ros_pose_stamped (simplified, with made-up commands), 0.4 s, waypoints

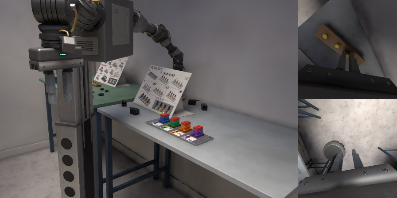R 202 -595 342, 0 1 -100, -44 -90 0, 28. L 289 761 40, 0 0 -100, 99 16 0, 11. Base. Camera 557 -1112 503, -24 93 -26, 97 26 2
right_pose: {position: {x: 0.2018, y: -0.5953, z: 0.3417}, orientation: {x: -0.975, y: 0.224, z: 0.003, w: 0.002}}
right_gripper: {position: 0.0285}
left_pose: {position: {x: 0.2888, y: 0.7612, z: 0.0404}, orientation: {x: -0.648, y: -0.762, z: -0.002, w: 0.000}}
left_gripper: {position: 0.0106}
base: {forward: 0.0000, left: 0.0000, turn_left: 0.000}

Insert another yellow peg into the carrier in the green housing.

right_pose: {position: {x: 0.2015, y: -0.5966, z: 0.3411}, orientation: {x: -0.976, y: 0.220, z: 0.002, w: 0.003}}
left_pose: {position: {x: 0.3358, y: 0.7013, z: 0.0904}, orientation: {x: -0.647, y: -0.762, z: 0.002, w: 0.001}}
left_gripper: {position: 0.0000}
base: {forward: -0.0001, left: 0.0000, turn_left: -0.001}
